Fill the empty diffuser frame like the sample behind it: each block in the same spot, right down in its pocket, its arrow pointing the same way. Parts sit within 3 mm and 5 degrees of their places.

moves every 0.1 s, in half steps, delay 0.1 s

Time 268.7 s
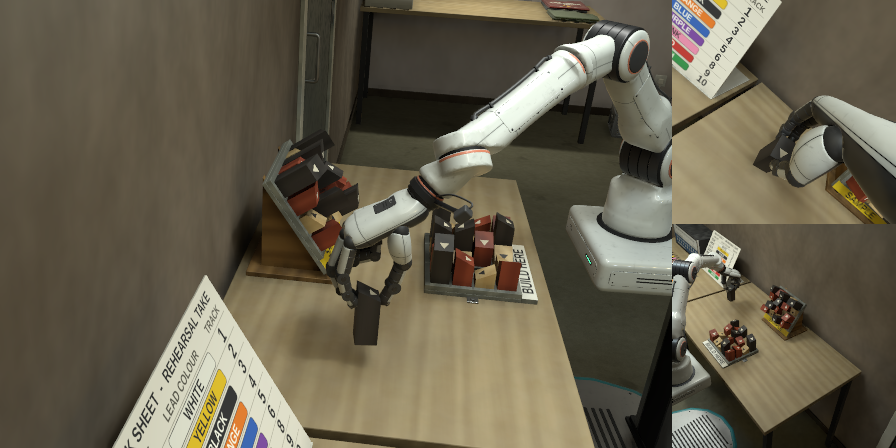C526 R526670530498600500401498489033t522539676i533594678m508594678r486557583l469558575e635573599

R565468576500462497500r500502498l500501498
R566470578500462497500
R562472573500464497500
R556474566500468497500r499502499
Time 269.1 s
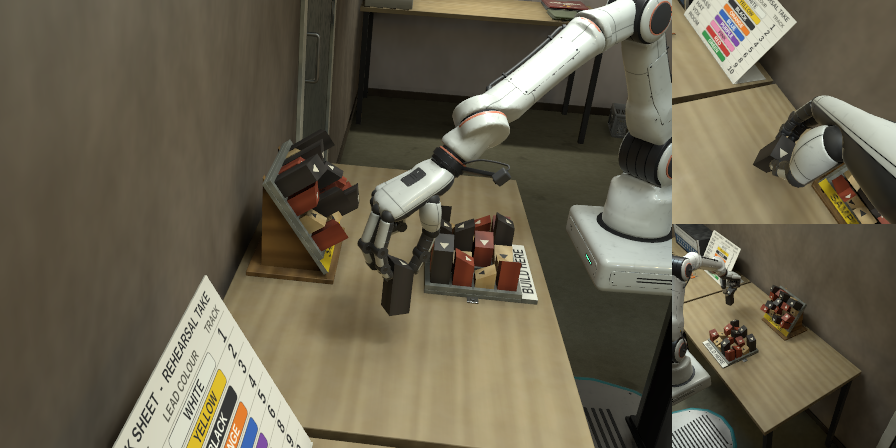C526 R540664547498600500407498462033t522539676i533594678m508594678r486559581l469559573e648558615

R552478559500470497500
R552478559500470497500
R552480559502470496500
R551478561502468496500
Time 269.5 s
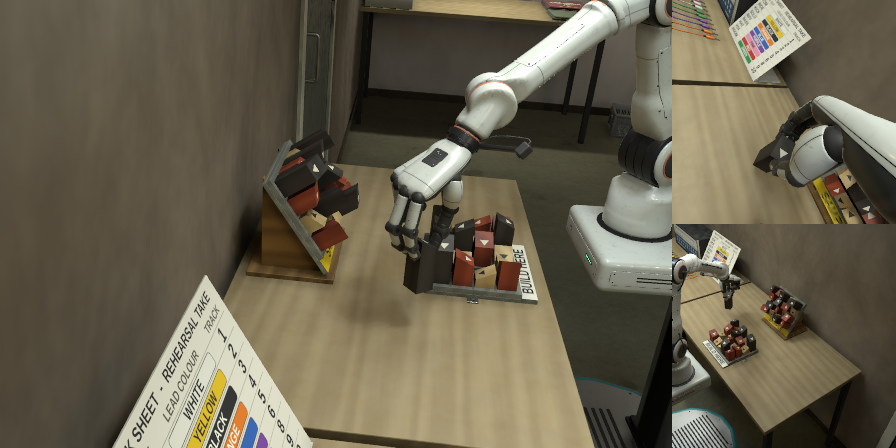C526 R550660558497600500417498444033t522539676i533594678m508594678r485561580l469559572e659552626

R554478562499468496500
R557478564499466496500
R561478569500464497500
R562476573500462497500
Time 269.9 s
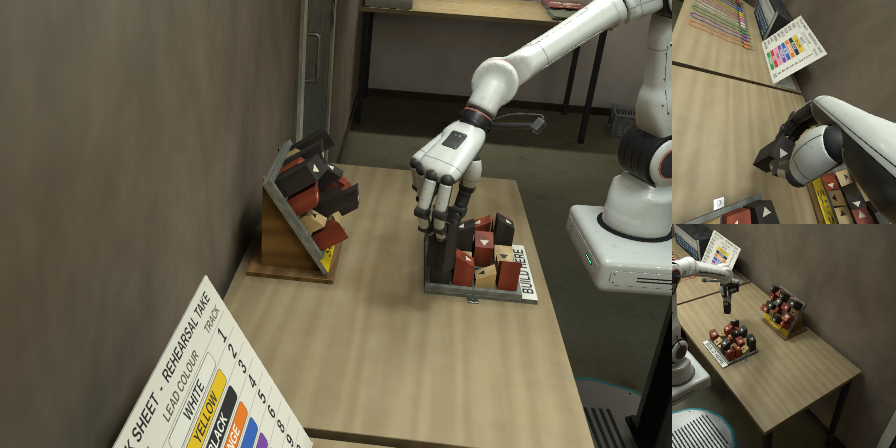C526 R563655574498600500435499424033t522539676i533594678m508594678r485561580l469559572e670548634

R564476575502460496500
R565478576502460496500
R566480575500460494500
R565482573500460494500t502536488i498483495m500481492r500501499
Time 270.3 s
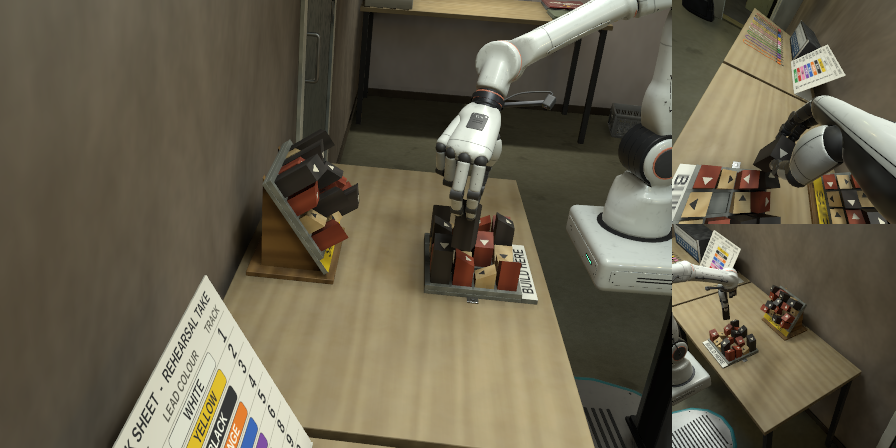C526 R575651588497600500456498410033t522539676i533594678m508594678r485561580l469559572e681547639

R562486573502462496500
R556492566503466494500
R539498548503474494500
R523502528502484493500
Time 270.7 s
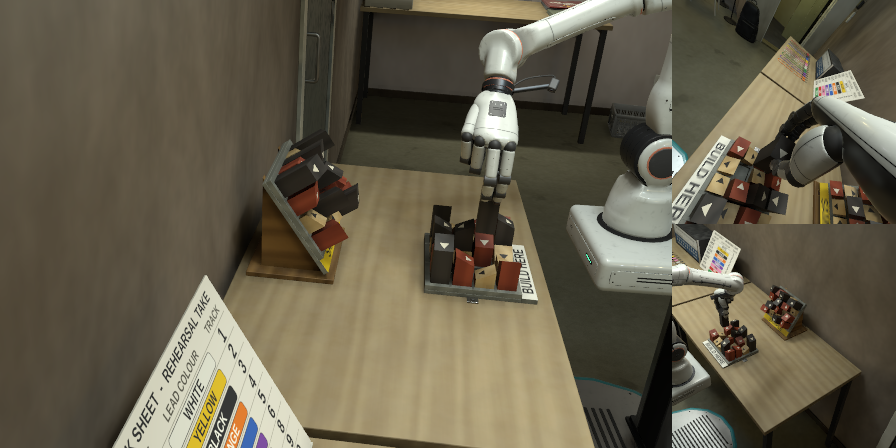C526 R590649605497600499485498401033t522539677i534594678m509594678r485561580l469559572e688547639

R509502513
hold
hold
hold
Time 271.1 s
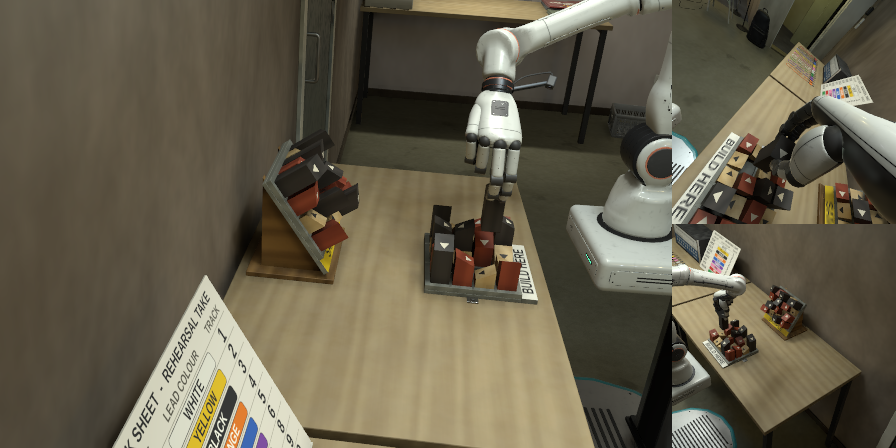C526 R592649608499600499489499401033t522539676i534594678m509594678r485561580l469559572e687547639

hold
hold
R500498500
hold
hold
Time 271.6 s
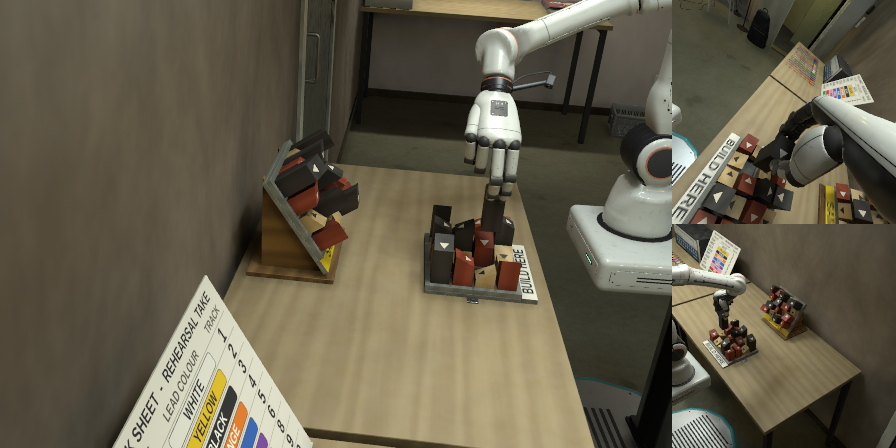C526 R591649607500600500489500401033t522539676i534594678m509594678r485561580l469559572e687547639

R499500501
R499516501t503537487m499481493
R501542501500498503500
R503566500
R503584503
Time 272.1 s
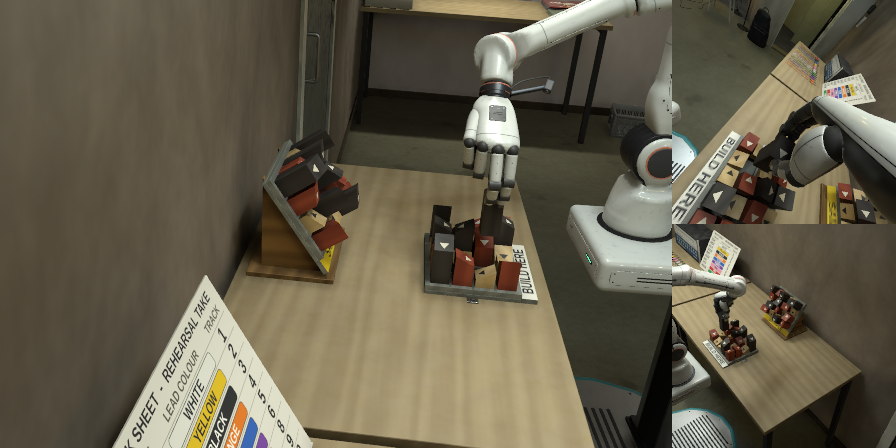C526 R591654607499600500490500401033t522539676i534594678m509594678r485561580l469559572e685547639

R501582501
R501568501500500500500
R501548501
R501530501
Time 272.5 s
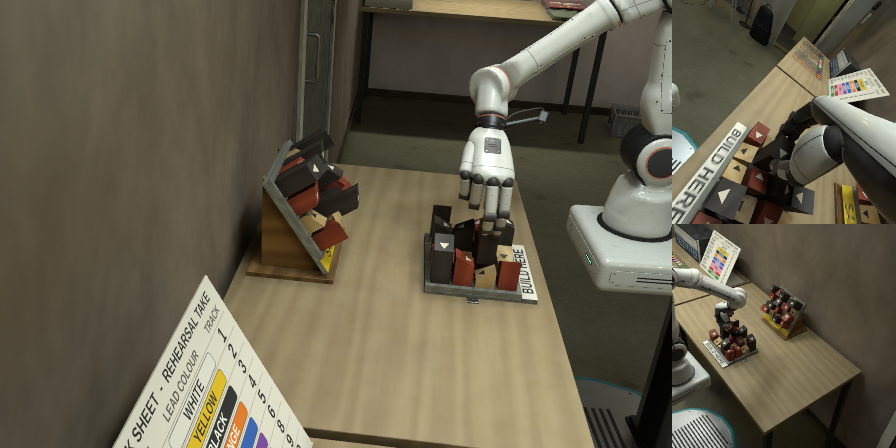C526 R591671607500600500490500400033t522539676i534594678m509594678r485561580l469559572e675548639

R501518501
R504510502500500500500
R501506501
R501504501
